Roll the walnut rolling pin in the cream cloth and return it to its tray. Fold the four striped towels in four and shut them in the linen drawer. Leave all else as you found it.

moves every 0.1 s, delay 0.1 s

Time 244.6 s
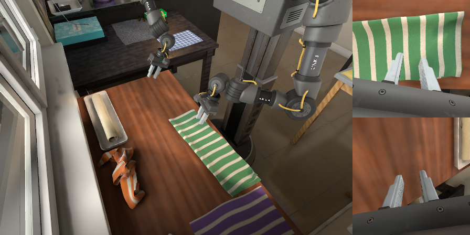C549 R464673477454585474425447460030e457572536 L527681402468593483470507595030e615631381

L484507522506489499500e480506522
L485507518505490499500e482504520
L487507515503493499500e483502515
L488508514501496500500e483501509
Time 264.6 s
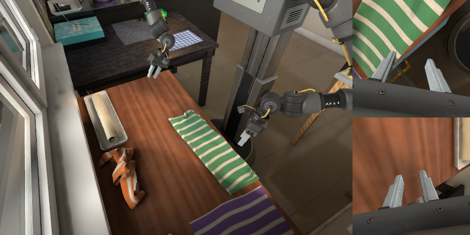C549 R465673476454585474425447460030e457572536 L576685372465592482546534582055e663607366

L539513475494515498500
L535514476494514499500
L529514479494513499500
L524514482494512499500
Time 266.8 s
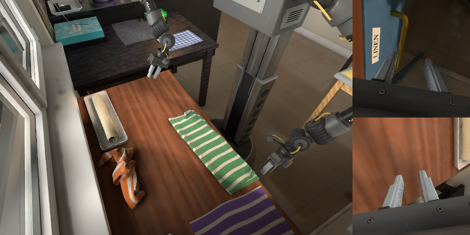C549 R464673476454585474425447460030e457572536 L603712349461590481580543541049e669598361

L487509493496500506492
L486510492496500506500
L487511493497500505500
L489511494
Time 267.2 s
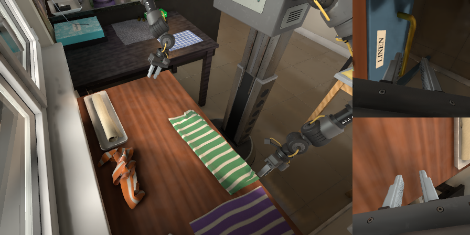C549 R465673477454585474425447460030e457572536 L598715347454586477577551539034e666604364

L491512496
L492512496500500501500
L493512497
L493512497500500500500
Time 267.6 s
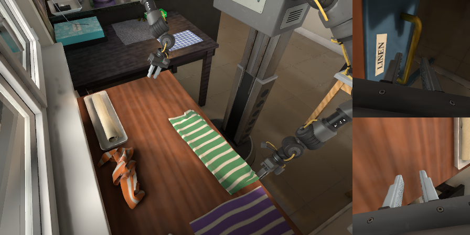C549 R464673477454585474425447460030e457572536 L594720344452584475575554538034e662609367

L494511498
L496508497
L498506499
hold
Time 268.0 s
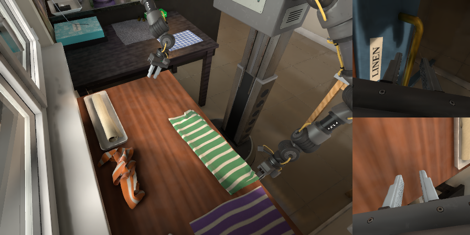C549 R464673477454585474425447460030e457572536 L592724343452584476575554538034e658612368

hold
hold
L500500499500500500488
hold
hold
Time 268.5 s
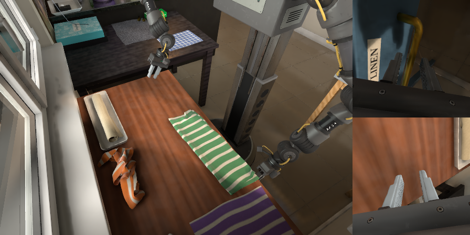C549 R464673477454585474425447460030e457572536 L591725343452584476575554538034e657613368

hold
L500499500500500500488
hold
hold
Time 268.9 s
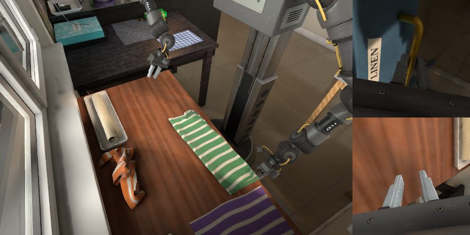C549 R464673477454585474425447460030e457572536 L591725343452584475575554538012e657613368

hold
L501500501500500500494
L501500501500500500494
L501500501500501500494
